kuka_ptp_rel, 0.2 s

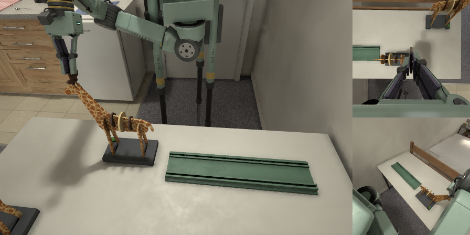R joints 110 106 -52 95 -72 100 10, 521 -401 383, 40 -11 -91, -25 -97 1, 5. Torso joints 615. Base. Camera 1120 -151 704, -72 6 -69, 13 99 -5

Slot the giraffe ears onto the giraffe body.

PTP_REL {A1 0.36, A2 -0.69, A3 -0.42, A4 1.19, A5 -0.45, A6 -0.58, A7 0.53}
GRIP(0.0)
